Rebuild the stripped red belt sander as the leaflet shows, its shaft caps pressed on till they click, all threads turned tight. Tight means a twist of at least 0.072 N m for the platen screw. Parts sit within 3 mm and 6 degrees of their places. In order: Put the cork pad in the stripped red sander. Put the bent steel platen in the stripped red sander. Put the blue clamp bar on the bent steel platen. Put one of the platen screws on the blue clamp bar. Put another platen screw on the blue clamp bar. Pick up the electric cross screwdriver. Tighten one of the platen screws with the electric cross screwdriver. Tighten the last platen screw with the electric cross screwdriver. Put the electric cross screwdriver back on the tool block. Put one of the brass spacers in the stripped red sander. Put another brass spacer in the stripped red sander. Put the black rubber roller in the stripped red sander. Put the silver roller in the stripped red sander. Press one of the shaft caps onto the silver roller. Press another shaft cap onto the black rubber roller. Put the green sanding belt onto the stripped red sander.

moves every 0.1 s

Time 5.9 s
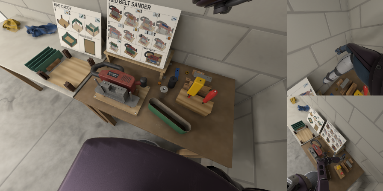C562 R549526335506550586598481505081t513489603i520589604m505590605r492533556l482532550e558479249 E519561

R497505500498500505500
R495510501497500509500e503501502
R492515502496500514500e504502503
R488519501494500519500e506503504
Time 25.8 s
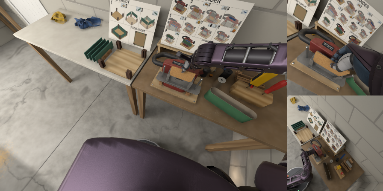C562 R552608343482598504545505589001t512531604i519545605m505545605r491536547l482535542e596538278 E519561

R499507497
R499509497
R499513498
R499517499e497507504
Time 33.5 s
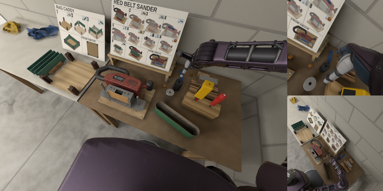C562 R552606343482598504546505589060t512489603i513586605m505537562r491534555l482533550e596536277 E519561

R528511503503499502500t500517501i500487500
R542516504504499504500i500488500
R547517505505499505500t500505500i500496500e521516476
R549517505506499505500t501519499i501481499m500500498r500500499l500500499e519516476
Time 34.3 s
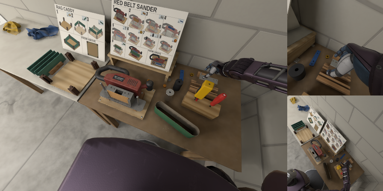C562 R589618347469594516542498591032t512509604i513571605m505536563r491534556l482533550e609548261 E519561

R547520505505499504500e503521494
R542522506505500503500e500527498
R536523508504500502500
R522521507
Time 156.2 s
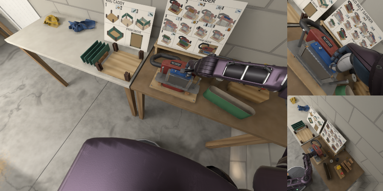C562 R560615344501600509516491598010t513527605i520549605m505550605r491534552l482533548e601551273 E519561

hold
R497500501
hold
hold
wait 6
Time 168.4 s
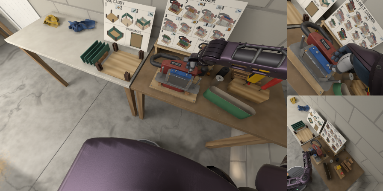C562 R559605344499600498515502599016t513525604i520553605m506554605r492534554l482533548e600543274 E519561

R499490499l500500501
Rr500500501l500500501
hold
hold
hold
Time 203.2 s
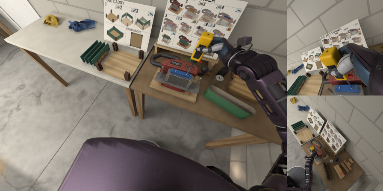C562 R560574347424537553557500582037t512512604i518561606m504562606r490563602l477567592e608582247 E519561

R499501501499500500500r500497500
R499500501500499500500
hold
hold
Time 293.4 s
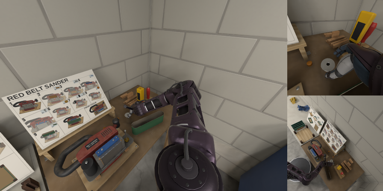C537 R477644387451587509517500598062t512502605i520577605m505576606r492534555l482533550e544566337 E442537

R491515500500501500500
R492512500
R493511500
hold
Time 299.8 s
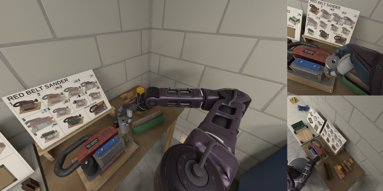C537 R477605337465588468434501575042t512512604i520566605m505567605r491536547l481535543e574563319 E442537

R500501499502500499500i499491499
R500502499503500499500
R500503499503500499500t502518497i499492499
R499504499
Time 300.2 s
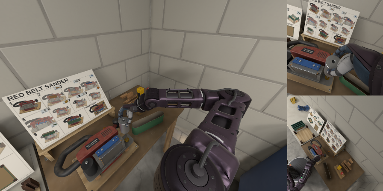C537 R477606337467590471434500575042t513512605i520566605m505567605r491536547l481535543e574563319 E442537

R499505499t501516497m500491498
R499505499i499493499
R499504499
R499502499t501517497i499492499
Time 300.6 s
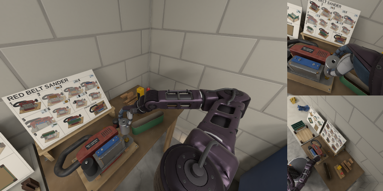C537 R477608337467590471433499575042t513512604i519566605m505566605r491536547l481535543e573563319 E442537

Rt501519497i500491499m500490498
hold
hold
R499512499
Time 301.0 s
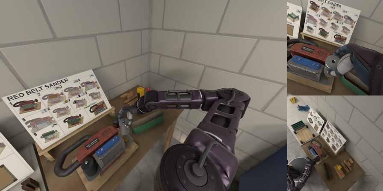C537 R477608337467590471433499575042t513512605i520566605m505566606r491536547l481535543e573563319 E442537

R499525499t501518497i499492499
R500533499t501517497m500491498
R500533499t501516498i499493499
R499528499t500515498
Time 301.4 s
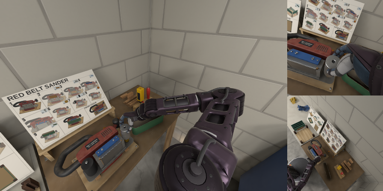C537 R477620337467590471433499575042t513512605i520566605m505566606r491536547l481535543e571563321 E442537

R499522499
R499514499t501516497
R500509499
R500504499
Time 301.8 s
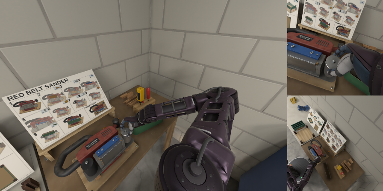C537 R477628337467590471433499575042t513512604i520566605m505566606r491536547l481535543e569564323 E442537

Rt501517497
R499500499
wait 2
Rt501513498i499494499m500493498
Rt500505500i500498500m500497500
Rt500499500i500501500m500501500
Rt500497500i500503500m500503500
Rt500496500i500505500m500505500
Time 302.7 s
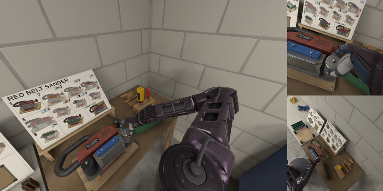C537 R477628337467590471433499575047t513509604i520568605m505569606r491536547l481535543e569564323 E442537

hold
Rr500500501l500500501
Rr500499504l501497503
R499498499r500499503l501499503
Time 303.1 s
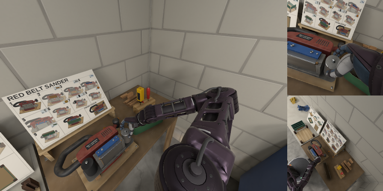C537 R477628337467590471434499575053t513507605i520572605m505572606r491535550l482534545e569564323 E442537

R499487499r500499505l501499505e506501495
R499476499m500500499r500499504
R499472499r500499504l500499503
R499475499r500500502l500499502
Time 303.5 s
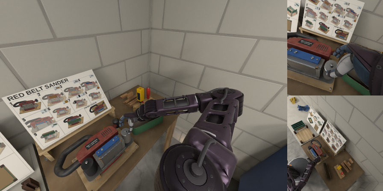C537 R477619337467590471434499575053t513507605i520572605m505572605r492534554l482533549e571563321 E442537

R499484499l500500501
R499494499r500500501
hold
hold
Ri500501500m500499500
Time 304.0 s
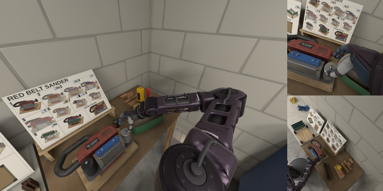C537 R477616337467590471434499575053t513507605i520572605m505572605r492534555l482533550e572563320 E442537

Rt500496501i498505501m499490498
Rt500490500i496511500m499472483
Rt500486499i495514499m500468467
Rt500487498i495512498m501478463
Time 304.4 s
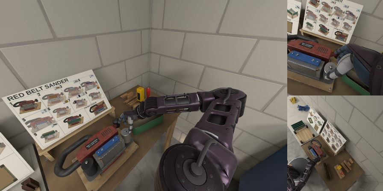C537 R477616337467590471434499575055t513495605i516585605m504541580r492534556l482533550e572563320 E442537

Ri496506498m501491475
hold
Rm500499496
hold
hold
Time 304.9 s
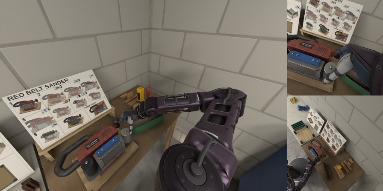C537 R477616337467590471434499575059t513489603i513585605m505536563r492534556l482533550e572563320 E442537

R495500502501505499500t500511501i500493500
R490499505501512499500t500516501i500488500
R486499507501516498500t500515501
R484499509501519498500t500512500i500490500
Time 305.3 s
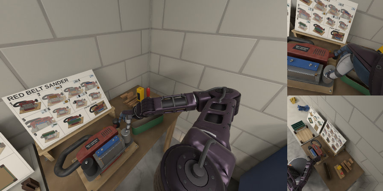C537 R474616339465591477444500583039t513503605i513574605m505536562r492534556l482533550e569564323 E442537

R483498510502520498500t500513500i500488500
R483497509502520498500r500500499
R484498509501520497500t500503500i500497500r501500500
R484499509501520497500t500502500i500498500r500500501
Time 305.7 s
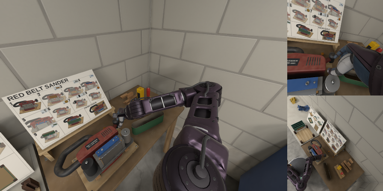C537 R468615343463592489470500595023t513515605i513563605m505536562r492534555l482533550e558562331 E442537

R484499509501520497500t500505499i500492499r499500500
R483498509501520498500t502521495i503476494m500500498r500500498l501500499
R483498509500520497500t500507499i500493499m500501500r500500499l501500500
R481499509500519497500t499495501i499508501m500500501r500500501
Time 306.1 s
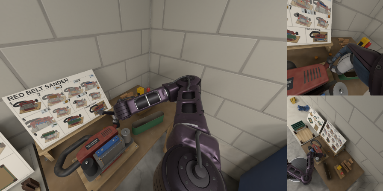C537 R461615348465594500498500600002t514528602i515548602m505536561r492534554l482533549e542559338 E442537

R475500514500519496500r500500501
R469501520499519494500e435464507
R461500528499518493500e430465501
R455502531499515492500
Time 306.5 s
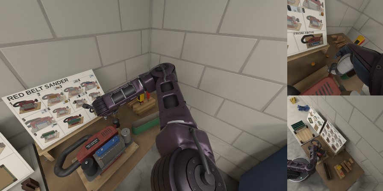C537 R449615357473596507525500597020t512517604i513562605m505536563r492534555l483533550e517548341 E442537

R455511530498512491500
R460522527497510491500
R473534517497508492500
R486542508497506493500e463526489
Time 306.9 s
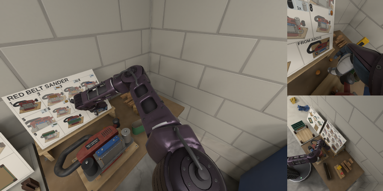C537 R434623368486599506540500592021t512516604i513562605m505536563r492534555l483533550e493552337 E442537

R495547502497503495500e473528491
R499547500498502496500
R501543499499501497500
R501537499
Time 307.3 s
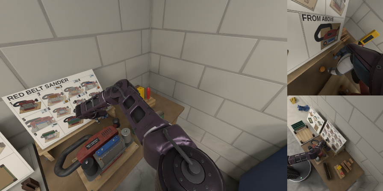C537 R433642369493600503544500590021t512516604i513562605m505536563r492534555l483533550e483564333 E442537

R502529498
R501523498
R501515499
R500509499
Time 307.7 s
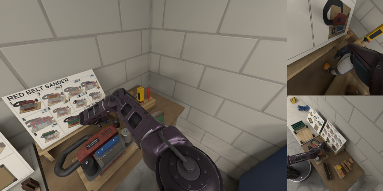C537 R433652369493600503544500590021t512516604i513562605m505536563r492534555l483533550e481572331 E442537

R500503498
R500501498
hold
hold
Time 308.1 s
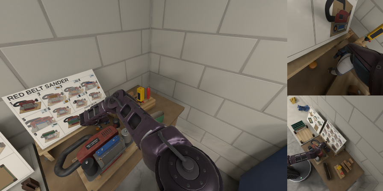C537 R433654369493600503543500590021t512516604i513562605m505536563r492534555l483533550e480572331 E442537

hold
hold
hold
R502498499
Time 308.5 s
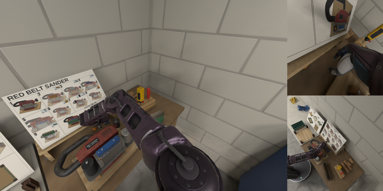C537 R433654369493600503543500590021t512516604i513562605m505536563r492534555l483533550e480572331 E442537

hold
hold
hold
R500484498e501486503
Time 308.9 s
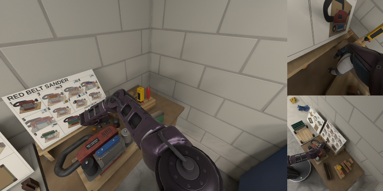C537 R433654369493600504544500590021t512516604i513562605m505536563r492534555l483533550e481572331 E442537

R500468499
R501457499
R502455500
R504456506500497501500
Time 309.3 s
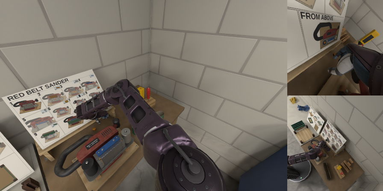C537 R433638369493600504543500590021t512516604i513562605m505536563r492534555l483533550e485561334 E442537

R507461514501493502500
R513471522501488503500
R517484528502485505500
R522496530502483507500
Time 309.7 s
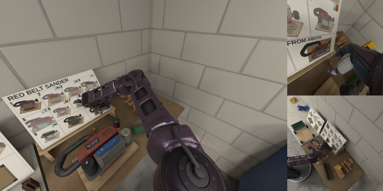C537 R438627378488599504529500596021t512516604i513562605m505536563r492534555l483533550e497555339 E442537

R525504529502483509500
R529515523502485511500e550516508
R532524519502486513500
R534533515501487514500
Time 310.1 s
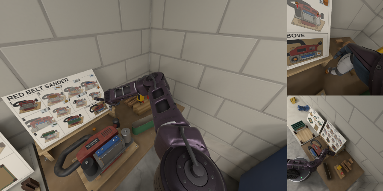C537 R449632388473596502507500600021t512516604i513562605m505536563r492534555l483533550e516560342 E442537

R531537511500489514500
R521538506500492511500
R509537502500496506500
R500531500
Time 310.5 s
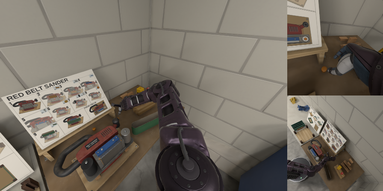C537 R457647392459591498495500600021t512516604i513562605m505536563r492534555l483533550e524568341 E442537

R497522500500500501500
R498513499
R499507499
R499504499
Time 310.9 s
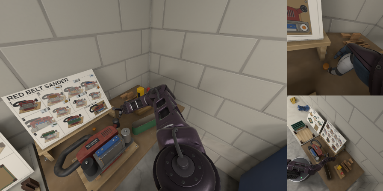C537 R456654392458591498495500600021t512516604i513562605m505536563r492534555l483533550e521573341 E442537

hold
hold
hold
hold
R497507497
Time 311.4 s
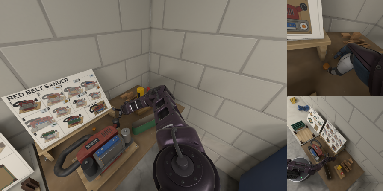C537 R456654392458591498495500600021t512516604i513562605m505536563r492534555l483533550e520573341 E442537

R494514496
R492516497
R493514498
R494512498
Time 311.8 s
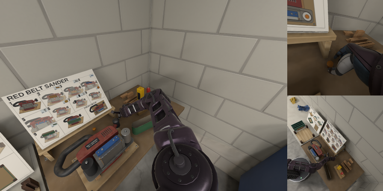C537 R453660391458591497495500600021t512516604i513562605m505536563r492534555l483533550e516578340 E442537

R495510498
R497506498
hold
hold
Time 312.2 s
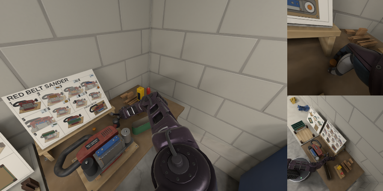C537 R452664391458591498495500600021t512516604i513562605m505536563r492534555l483533550e514581339 E442537

Rt501506500i500495500
Ri500490500
Rt500506500i500495500
Rt500505500i500495500
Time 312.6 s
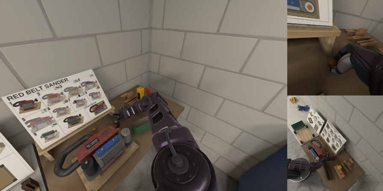C537 R452664391458591498495500600012t513522605i513556605m505536563r492534555l483533550e514581339 E442537

Rt500504500i500497500
Rt501513496i502486496m500500499r500500499
Rt503527489i505473488m500500497r500500497l500500498
Rt504533483i507467481
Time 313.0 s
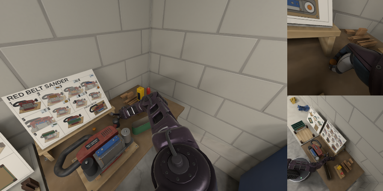C537 R452663391458591498495500600007t513525604i513553605m505536561r492534554l482533549e514581339 E442537

Rt503530486i506470484m500500497l500500498
Rt503530486i506469484m500500497r500500498l500500498
Ri506470485r500500498
Rt504527488i505472487m500500497r500500498l501500498
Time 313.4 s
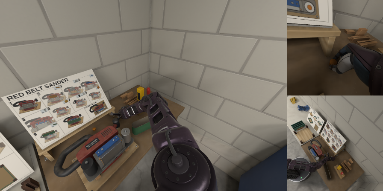C537 R452663391458591498495500600007t511526604i513553605m505536557r492534551l482533546e514581339 E442537

Rt504523491i504476490r500500498
R500498499t504517494i503481493m500500497r500500498l500501498
R500492499t503514495i502484494r500500498l500500498
R500484499t503511497i502487496m500500498r500501498l500500498
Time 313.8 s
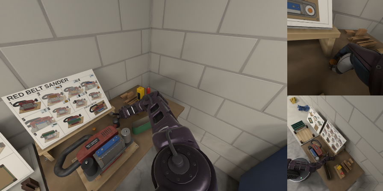C537 R452662391458591498495500600008t512525604i513553605m505536554r492533549l482534544e514580339 E442537

R500479499t502510497i501488496m500501498l500501499
R501479499t502514496i502485495e506484504
R501485499t502517495i503483494m500501499r499501499
Rt502522492i504478491
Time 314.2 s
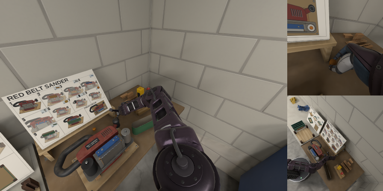C537 R452655391458591498495500600008t513525604i513553605m505538553r492535548l482535543e517574341 E442537

Rt503524491i505477490
Ri504476490r500501499
R500497499t503522492i504477491
R502484499
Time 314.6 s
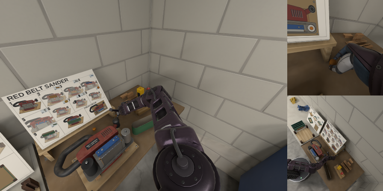C537 R452654391458591498495500600008t512525604i514553605m505538552r491536547l482535543e517574340 E442537

R505468499501499500500t503520493i504480492
R509454497500497500500t503516495i501484494
R511449494500495500500t503513496i498487495
R512449486500492500500t505511497i497489496
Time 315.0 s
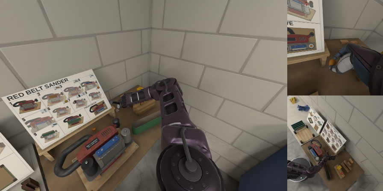C537 R456635390458591496490499600009t512524604i513553605m505538552r492536547l482535543e527565341 E442537

R513453477500488500500t504509498i500490497e541481494
R514463468500484500500t502510498
R514472462500482500500t501514496i502487496
R513480459500481500500
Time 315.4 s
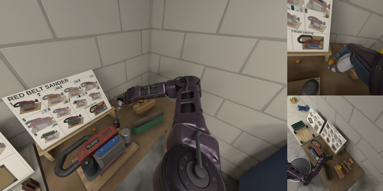C537 R461622377460591488469499595009t514524605i513553605m505538552r492536547l482535543e544560338 E442537

R512483458500480500500t500513496
R514486455499480500500
R517488452499481500500e535511479
R520492449500482500500
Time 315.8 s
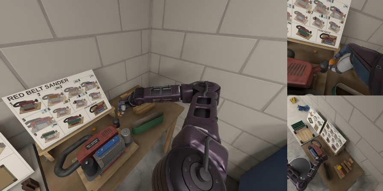C537 R468616358465591478445499583009t514524604i513553606m505538552r492536547l482535543e558562331 E442537

R521495448500483501500
R521497451499485500500
R519499456499488500500
R513505469499492500500
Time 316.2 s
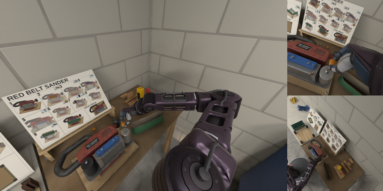C537 R476615339469591472430498572009t514524604i513553606m505538552r492536547l482535543e571566321 E442537

R507509483499495500500
R502510494
R499507498
R498504499
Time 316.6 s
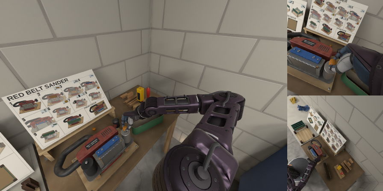C537 R478618336470591470428499570009t514524604i513553606m505538552r492536547l482535543e573566319 E442537

R499502499
hold
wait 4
R498501499
hold
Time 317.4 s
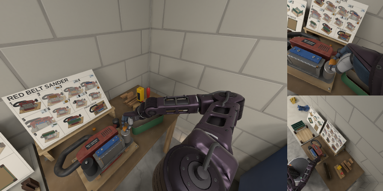C537 R478619337470590470428499570009t514524604i513553606m505538552r492536547l482535543e572566320 E442537

Rt499513496i502486495
hold
hold
R499501500502500501500t502515496i503485495
